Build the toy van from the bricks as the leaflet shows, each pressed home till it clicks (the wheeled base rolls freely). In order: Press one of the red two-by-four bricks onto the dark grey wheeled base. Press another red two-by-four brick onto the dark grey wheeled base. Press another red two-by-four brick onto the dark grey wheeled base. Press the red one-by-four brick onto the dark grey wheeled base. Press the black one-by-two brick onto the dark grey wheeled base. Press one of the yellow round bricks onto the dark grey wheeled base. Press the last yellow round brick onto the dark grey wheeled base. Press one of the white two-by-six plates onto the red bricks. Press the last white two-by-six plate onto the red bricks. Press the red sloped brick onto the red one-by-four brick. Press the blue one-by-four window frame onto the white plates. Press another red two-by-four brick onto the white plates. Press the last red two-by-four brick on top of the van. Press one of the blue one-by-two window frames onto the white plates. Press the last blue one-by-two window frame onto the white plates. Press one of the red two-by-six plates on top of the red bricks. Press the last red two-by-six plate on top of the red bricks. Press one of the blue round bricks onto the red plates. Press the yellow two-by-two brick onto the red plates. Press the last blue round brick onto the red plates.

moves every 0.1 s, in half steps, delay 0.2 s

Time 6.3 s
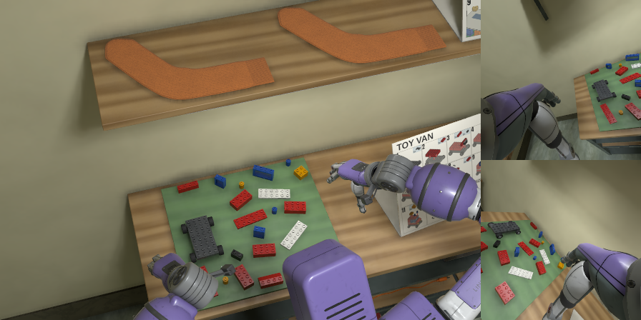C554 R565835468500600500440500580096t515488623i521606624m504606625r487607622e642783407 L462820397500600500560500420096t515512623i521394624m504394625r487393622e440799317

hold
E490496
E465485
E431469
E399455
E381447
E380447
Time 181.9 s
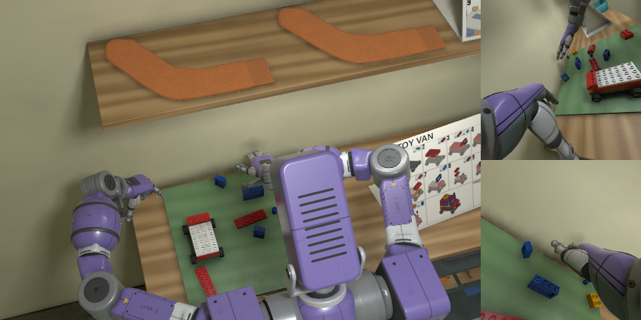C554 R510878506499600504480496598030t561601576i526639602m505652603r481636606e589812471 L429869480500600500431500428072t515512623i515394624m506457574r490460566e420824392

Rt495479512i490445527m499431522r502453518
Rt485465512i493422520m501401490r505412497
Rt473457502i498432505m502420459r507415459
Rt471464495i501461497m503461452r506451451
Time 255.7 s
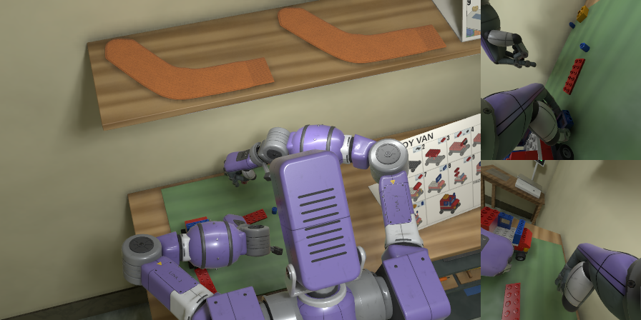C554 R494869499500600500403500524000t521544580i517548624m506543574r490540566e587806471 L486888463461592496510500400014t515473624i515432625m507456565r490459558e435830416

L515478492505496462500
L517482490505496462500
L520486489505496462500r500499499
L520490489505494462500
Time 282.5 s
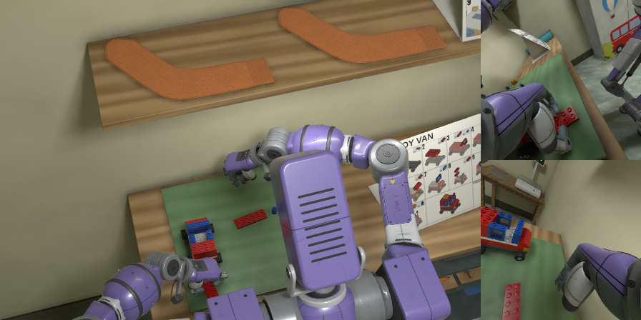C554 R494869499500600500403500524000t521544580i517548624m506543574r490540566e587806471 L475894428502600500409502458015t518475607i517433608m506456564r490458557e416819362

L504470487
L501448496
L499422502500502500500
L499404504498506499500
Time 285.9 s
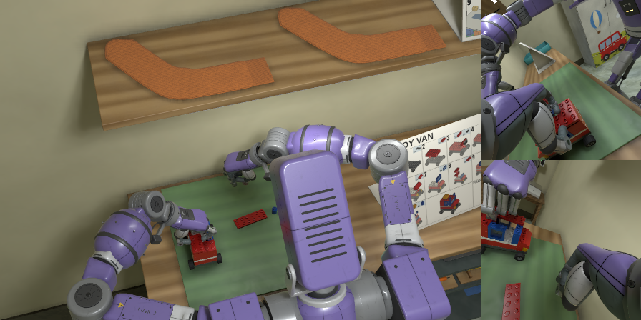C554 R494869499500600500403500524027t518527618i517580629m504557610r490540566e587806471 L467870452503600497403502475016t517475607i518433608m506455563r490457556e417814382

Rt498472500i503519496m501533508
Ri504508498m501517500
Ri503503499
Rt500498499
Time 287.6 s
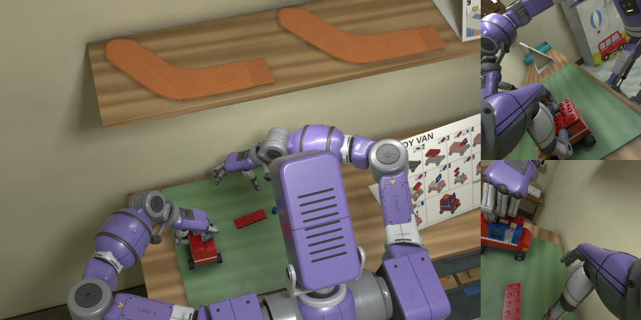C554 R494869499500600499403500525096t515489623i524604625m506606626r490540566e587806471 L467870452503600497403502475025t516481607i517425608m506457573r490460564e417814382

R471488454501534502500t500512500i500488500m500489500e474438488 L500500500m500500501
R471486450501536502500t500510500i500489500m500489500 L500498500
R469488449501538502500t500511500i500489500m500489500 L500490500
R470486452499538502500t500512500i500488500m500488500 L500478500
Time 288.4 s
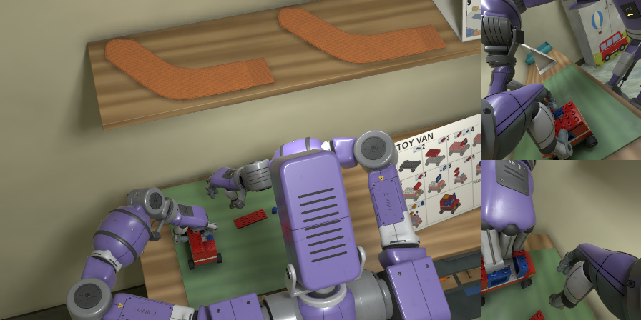C554 R483864480498600502425497566047t515516625i524577626m506578626r490540566e573790466 L466864452503600497404502472025t516481607i517425607m506457574r490460565e417813381

R469486449501536502500t500501500i500499500m500497500r500500499 L438510522503466503500
R471488450503538503500t499500500r501500500 L436512521501466502500
R469488449504538501500t500498500r500500501e434504477 L436512521501466502500
R466488451502536501500e435518479 L436512521501466502500
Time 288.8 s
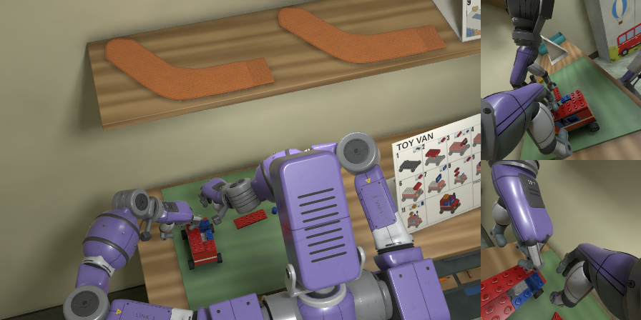C554 R477861470497600505445494583040t515519625i524574626m506575626r490540566e561786462 L454865457502600498412501453025t516481607i517425607m506457574r490460565e416813377

R467490449500534500500e438532482 L438512522503466503500
R466492445502532501500e433542479 L438512522503468503500
R469500448502526501500e441548481 L445510518501476502500
R474510459502518501500e453542482 L456508515499486502500
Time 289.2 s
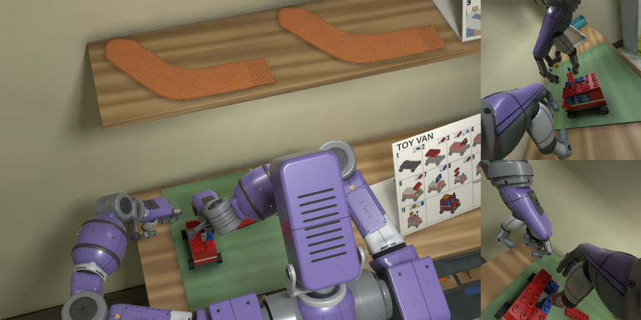C554 R470859459498600507467493594041t515519624i524574626m506575626r490540567e548792458 L441868461501600500426501433025t516481607i517425607m506457574r490460565e416814374

R486510477e476528491 L474504509499494502500
hold
hold
R502498501500500500500
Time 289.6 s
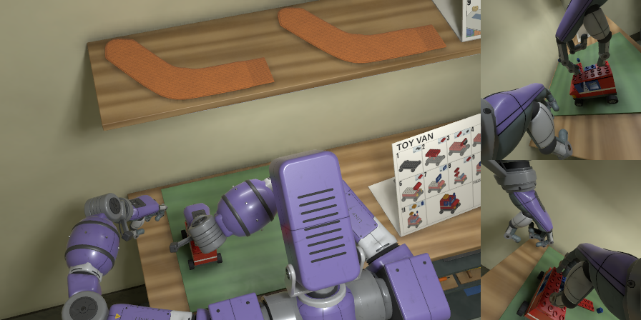C554 R466860454498600508475492596041t515519624i524574626m506575626r490540567e542798455 L434869463500600500430500428025t516481607i517425607m506457574r490460565e416814375

R500502500
R500510500
R498520499e495524503
R500522500e496530505
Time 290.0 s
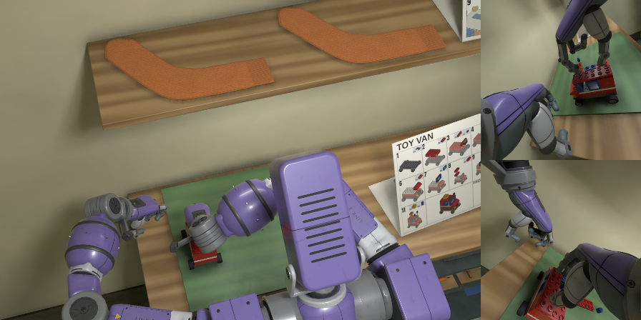C554 R466861454498600508475492597041t515519624i524574626m506575626r490540567e542798455 L434869463500600500430500428025t516481607i517425607m506457574r490460565e416814375

R500520500e499530504
R500518500e501524504
R500522500e499530504
R500528500e499534504
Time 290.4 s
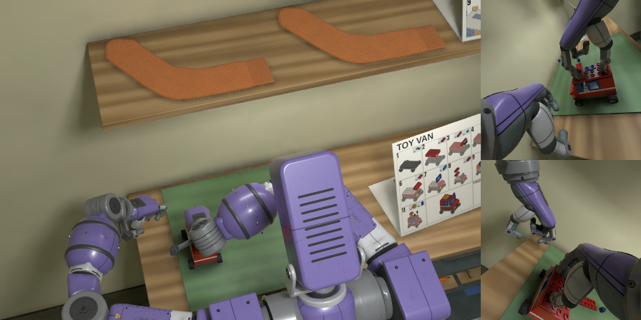C554 R466864454498600508475492597041t515519624i524574626m506575626r490540567e541804456 L435869463500600500430500428025t516481607i517425607m506457574r490460565e416814375

R500532500e501534504
R500528500e498528501
R500530500m500499500e499530502
hold
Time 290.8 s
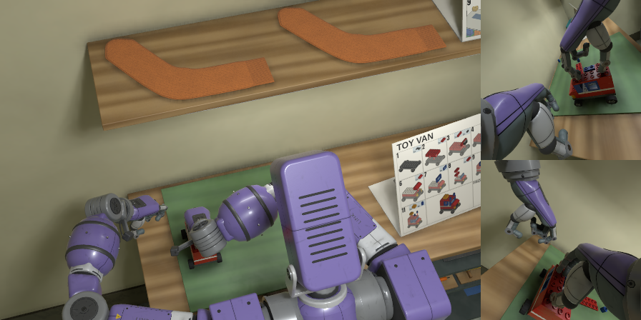C554 R466865454497600508475492597041t515519624i524575626m506576625r490540567e542808457 L435868463500600500430500428025t516481607i517425607m506457574r490460565e416814375

R502530499499500498500
R500528500493500496500t501499501m501498500
R500526500489500495500e501528502
R500526500489500495500t501499501
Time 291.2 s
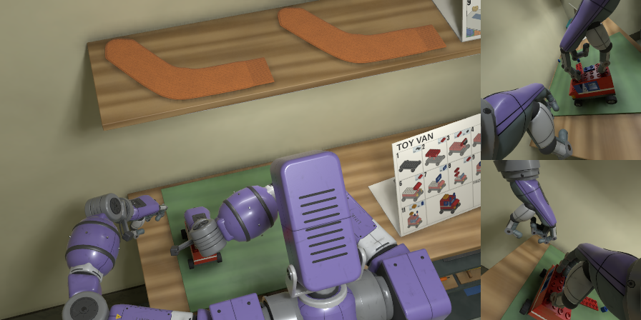C554 R466865454497600506475493597041t515519624i523575625m506575625r490540567e542810458 L435868463500600500430500428025t516481607i517425607m506457574r490460565e416814375

hold
R502526499i501502501m500501502
Rt500501500i501503501
R502518499499500498500i501504501m500502502
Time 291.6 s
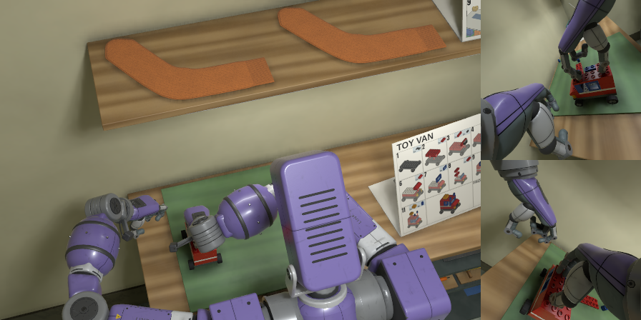C554 R466865454498600504476495597040t515518625i524572625m507573624r490540567e542812458 L435868463500600500430500428025t516481607i517425607m506457574r490460565e416814375

R501512496502500499500m500503502e500514500
R501508496504500499500e500514500
R501506498
R501504498t500500499i499499500m500502501
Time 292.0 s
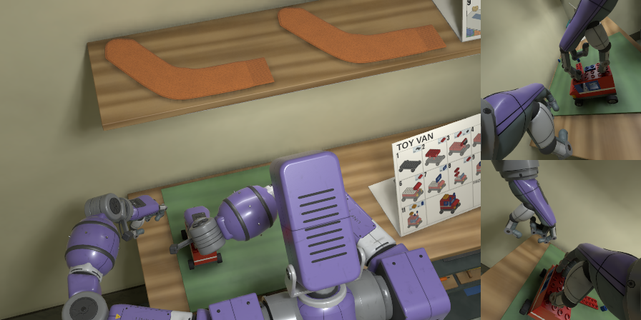C554 R466865454498600507476493597041t515519625i524576625m507574625r490540567e542813458 L434869463500600500430500428025t516481607i517425607m506457574r490460565e416814375

R502502501
R502496501
R502490501t500499500
R500480500
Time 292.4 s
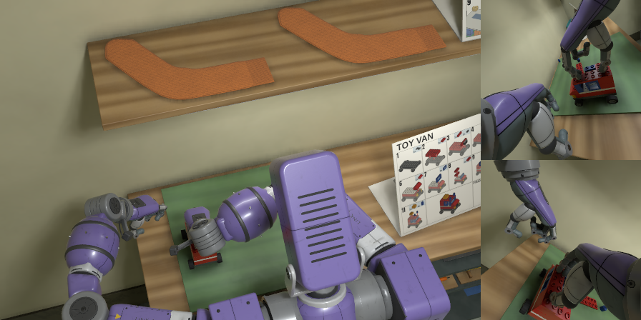C554 R466864454498600507476493597041t515520624i524575625m507576626r490540567e542813458 L434869463500600500430500428025t516481607i517425607m506457574r490460565e416814375

R500474500m500499499
R500480500
hold
R498500499502498501500
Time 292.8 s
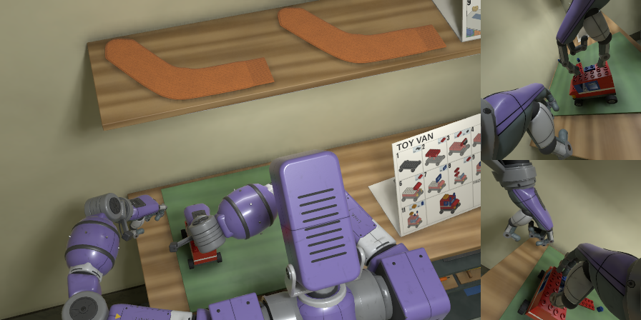C554 R466860454498600507476493597041t515519624i523575625m507575625r490540567e542811458 L434869463500600500430500428025t516481607i517425607m506457574r490460565e416814375

R498500499
R500500500500500500500
hold
Rt500497501i500504501m499496498
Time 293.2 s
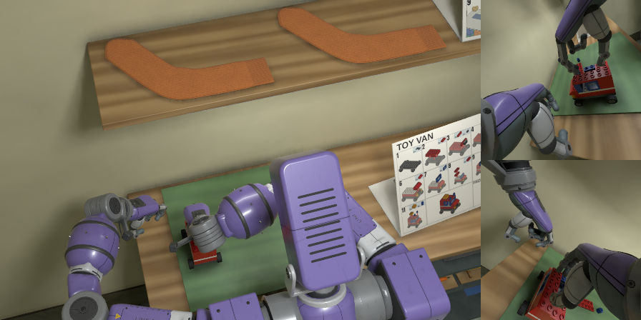C554 R466860454498600507475492597041t515519624i523575625m507575625r490540567e542810458 L434869463500600500430500428025t516481607i517425607m506457574r490460565e416814375

Rt499487502i497514502m498483488
Rt500477501i495524500m499470468
Rt500474498i493523497m500475459
Ri494516496m501488465
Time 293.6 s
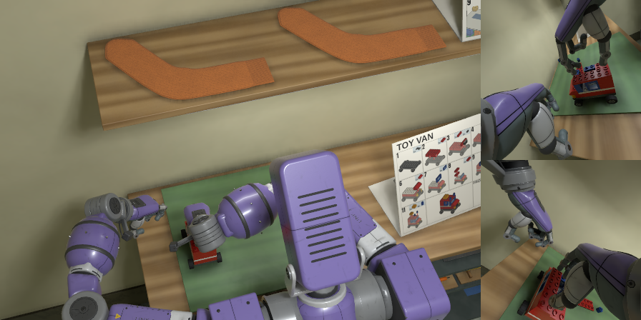C554 R466860454498600507475493597052t514506626i521590627m505556611r490540567e542811458 L434869463500600500430500428025t516481607i517425607m506457574r490460565e416814375

Rt500491498m501498485
Rm501499494
Rm500500496
Rm500500496
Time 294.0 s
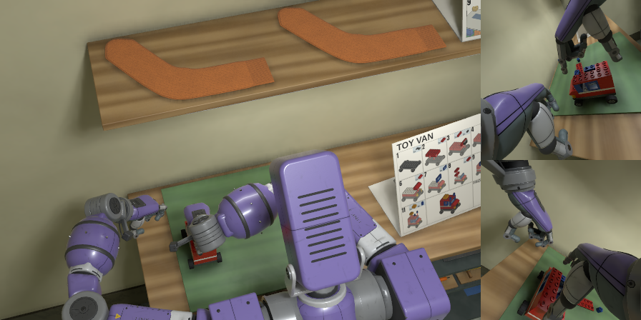C554 R466860454498600507475493597071t515488623i515606624m506543577r490540567e542811458 L434869463500600500430500428025t516481607i517425607m506457574r490460565e416814375

hold
hold
R514488510500498500500t500508501i500490502
R531478523500496500500t500514501i500485502
R554486544498494499500t500514500i500484497
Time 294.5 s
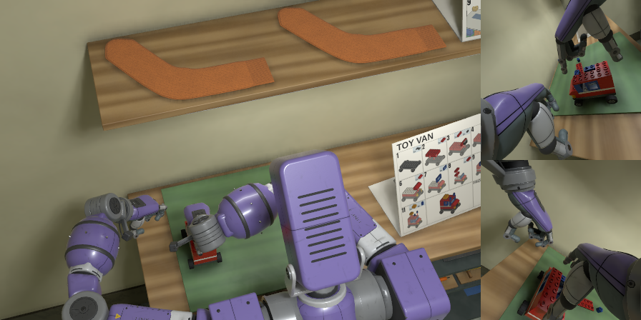C554 R466860454498600507475493597071t515488623i515605624m506544574r490540567e543810458 L434869463500600500430500428025t516481607i517425607m506457574r490460565e416814375

R571504558496492499500t500512494i500488491e587496544
R580522562496492499500t500511488i500489484e598506543
R580532562496492499500t501511484i501489486e596510534
R575544559497492497500t501510488i501495493
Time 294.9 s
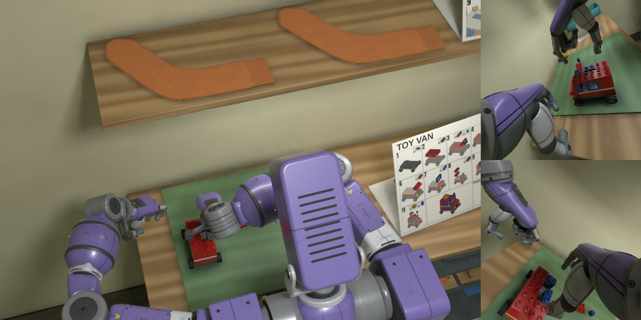C554 R478858464498600506471494595042t515506621i515584619m506544574r490540567e560810467 L434869463500600500430500428025t516481607i517425607m506457574r490460565e416814375

R571550558499492498500t501506493i501497497
R570564555496492499500i500498499
R562570551496492499500t500500499i501496499r500500499
R552580542498492499500t500503500i501494499m500500498r500500498e562534503
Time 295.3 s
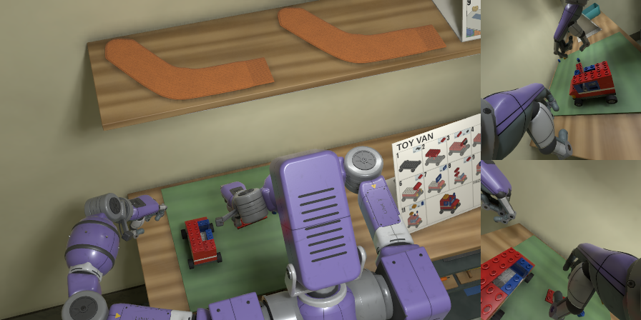C554 R495869477499600503464496593026t516518607i516576608m506544574r490540567e578815471 L434869463500600500430500428025t516481607i517425607m506457574r490460565e416814375

R541584532498494499500t500501500i500499500m500499500r500500499
R524572517498496499500i499502500m500500501
R512556510m500500501r500500501
R503532503500498500500
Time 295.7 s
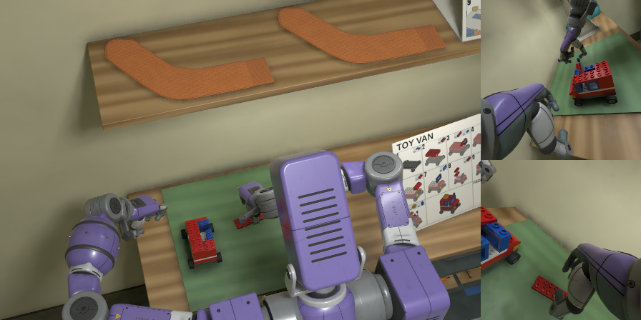C554 R504884484499600502460498592023t516520606i517572607m506543574r490540565e588823471 L434869463500600500430500428025t516481607i517425607m506457574r490460565e416814375

hold
R500500500
hold
R500502500
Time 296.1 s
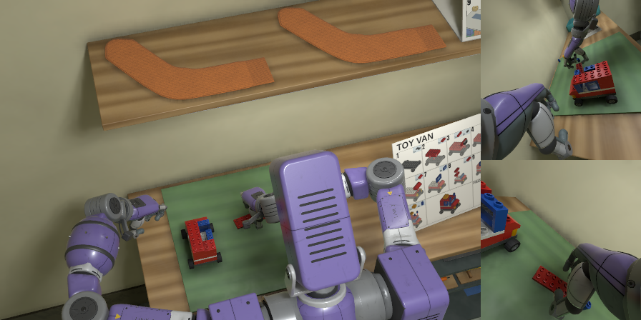C554 R505890484499600501459498591025t516519606i516575607m506543574r490540566e589825471 L434869463500600500430500428025t516481607i517425607m506457574r490460565e416814375

R498514499502500501500
R498528499
R498526499
R500516500
hold
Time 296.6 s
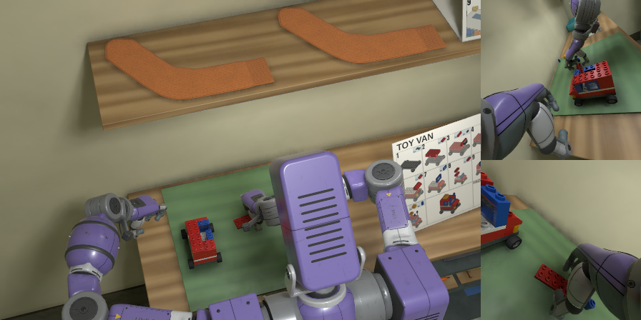C554 R504894484499600502459498591025t516519606i516575607m506543574r490540566e588828470 L434869463500600500430500428025t516481607i517425607m506457574r490460565e416814375

R502502501
Rt500502500i500498500
Rt501508500i501492500
Rt501511500i501488501
hold
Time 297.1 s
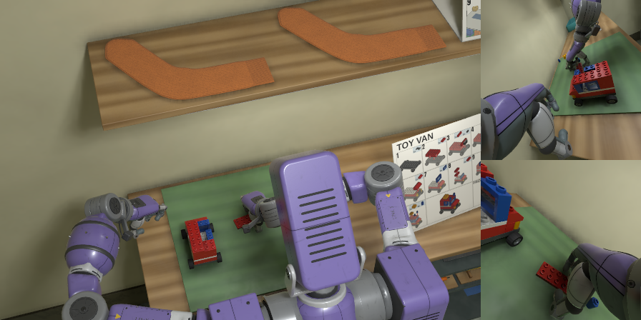C554 R504894484499600502459498591023t517520606i516573607m506543574r490540566e588828470 L434869463500600500430500428025t516481607i517425607m506457574r490460565e416814375

Rt500504500i500499500
Rt500498498i501498497m500500499r500500499
Rt500501497i501495496m500500497r500500497
Rt500502498i501493497
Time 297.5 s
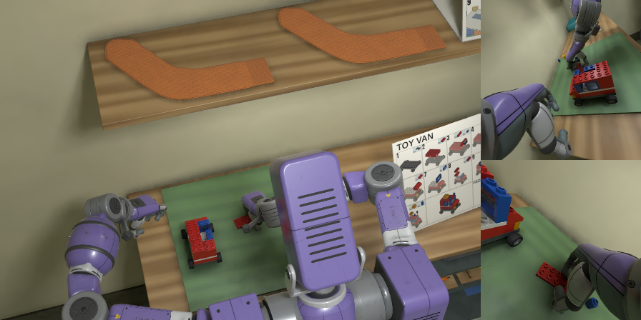C554 R504894484499600502459498591015t517526607i517568608m506543574r490540566e588828470 L434869463500600500430500428025t516481607i517425607m506457574r490460565e416814375

Rt500504498m500500497r500500497
Rt500506498i501492498m500500497r500500497
Rm500500497
Rm500500497r500500497
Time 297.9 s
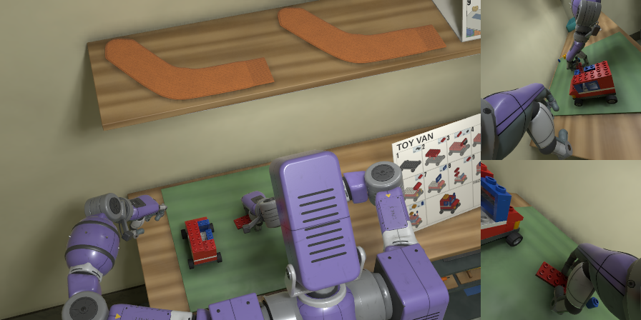C554 R504894484499600502459498591015t518525606i517567608m506543571r490540562e588828470 L434869463500600500430500428025t516481607i517425607m506457574r490460565e416814375

Rm500500497r500501497
R500498500
R500480500500498500500m500500497r500501498e501482502
R498460499500494500500e505470504
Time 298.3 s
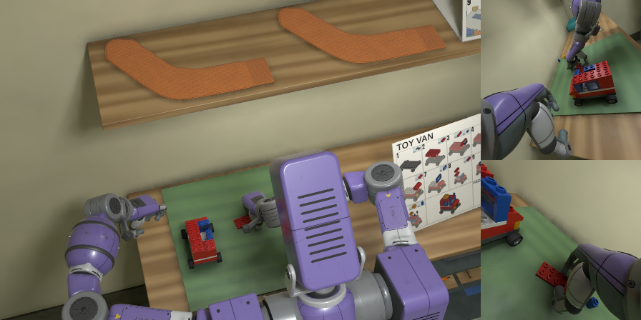C554 R504894484499600502459498591015t518525607i517567608m506544567r490541559e588828470 L434869463500600500430500428025t516481607i517425607m506457574r490460565e416814375

R495452496500482500500m500501498r500501498e513466504
R491456493500470500500e518468503
R488460490500464500500
R483462487500462500500
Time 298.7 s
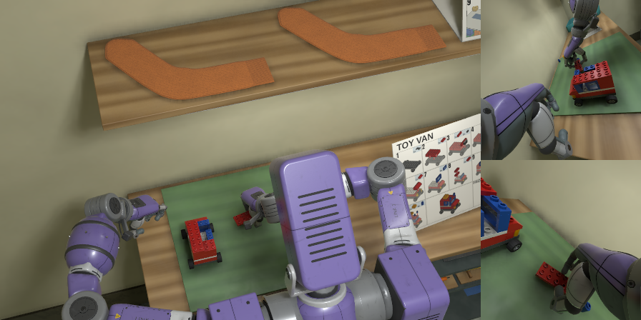C554 R504887484499600502452498587015t518525607i517567608m506544564r490542557e591822471 L434869463500600500430500428025t516481607i517425607m506457574r490460565e416814375

R480468482500464500500
R478470481498464499500
R476472481498464499500
R474474480500462500500e496474501
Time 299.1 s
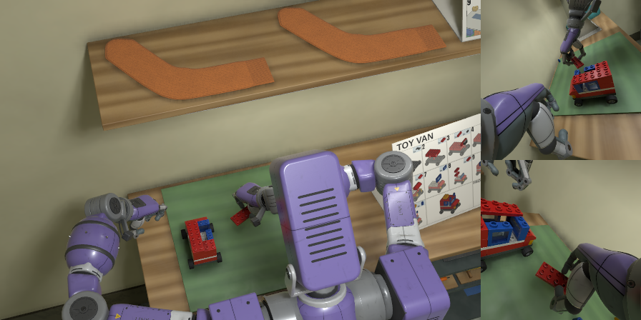C554 R500880481499600502431497572016t518525607i517567608m506544564r490542556e592817471 L434869463500600500430500428025t516481607i517425607m506457574r490460565e416814375

R473476478500462500500
R473476478500464500500
R472478475498464499500
R472480475498464499500
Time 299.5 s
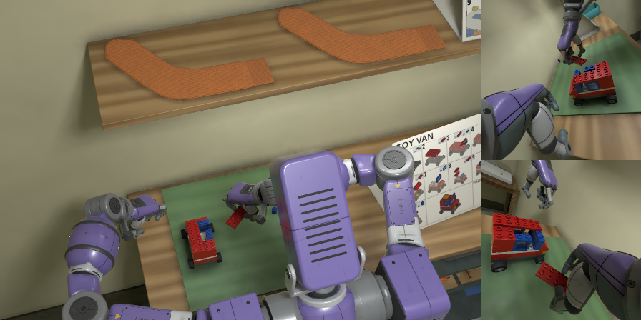C554 R495874476499600502414498551016t518525607i517567608m506544564r490542556e591813471 L434869463500600500430500428025t516481607i517425607m506457574r490460565e416814375

R472482475500464500500
R472482475500462500500
R470484475500462500500e475486499
R470484475500464500500
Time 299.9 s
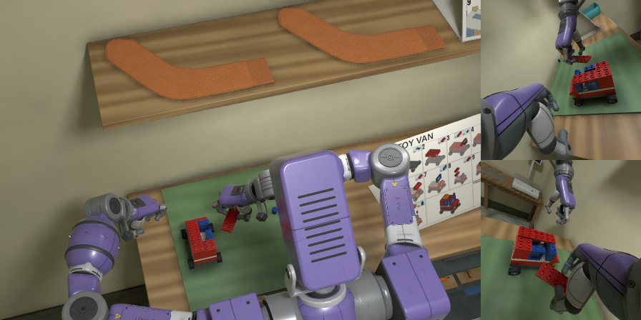C554 R488870471499600501403499523016t518525607i517567608m506544564r490542556e587810471 L434869463500600500430500428025t516481607i517425607m506457574r490460565e416814375

R470486475500464500500
R468488474498464499500
R465490471498462499500
R463492469500464500500
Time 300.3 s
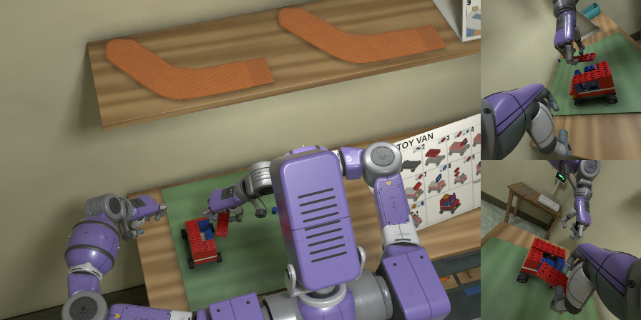C554 R482867465499600500400499497016t518525607i517567608m506544564r490542556e580810471 L434869463500600500430500428025t516481607i517425607m506457574r490460565e416814375

R463498469502472501500
R466506472500480500500
R480506482500488500500
R493504494
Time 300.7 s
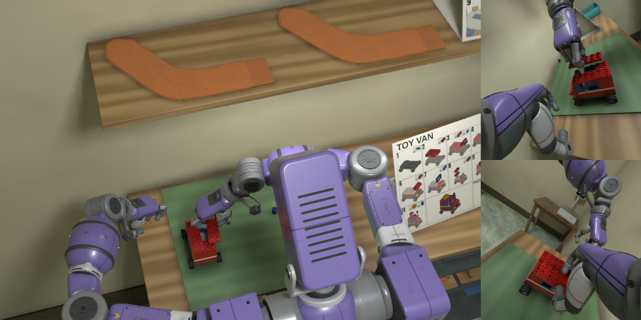C554 R475866460499600500402499478016t518525607i517567608m506544564r490542556e572813470 L434869463500600500430500428025t516481607i517425607m506457574r490460565e416814375

hold
hold
R500506500498500499500
R498512499496500499500
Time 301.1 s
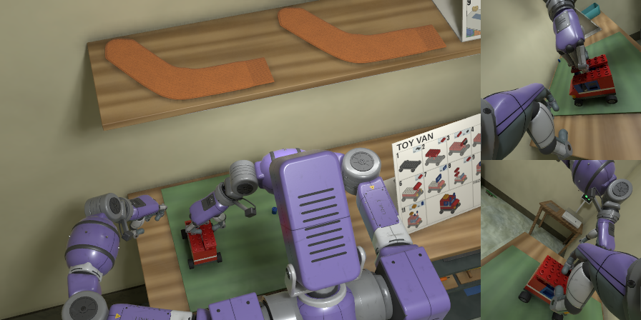C554 R474867458499600500403499475016t518525607i517567608m506544564r490542556e570814470 L434869463500600500430500428025t516481607i517425607m506457574r490460565e416814375

R498514499
R498510499
hold
hold
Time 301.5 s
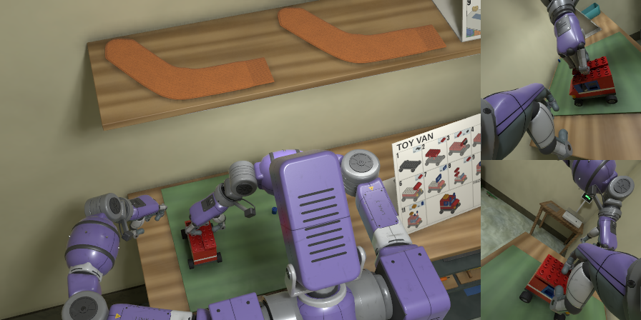C554 R473869458500600498403499474016t518525607i517567608m506544564r490542556e570815470 L434869463500600500430500428025t516481607i517425607m506457574r490460565e416814375

hold
hold
R499498502
R499494502e500490500
R500494500
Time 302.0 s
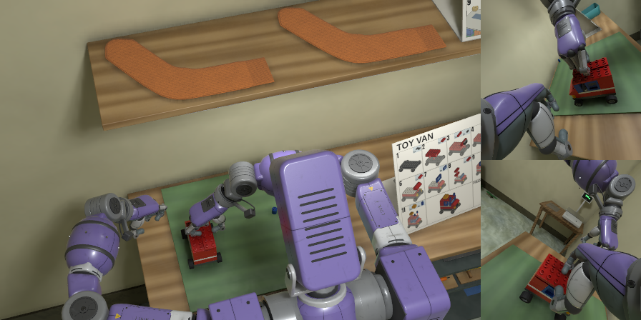C554 R473869458499600498403499475016t518525607i517567608m506544564r490542556e570816470 L434869463500600500430500428025t516481607i517425607m506457574r490460565e416814375

R500496500500498500500
R500504500t499505498i502491496m500501499r500501500
R498506499
R498506499
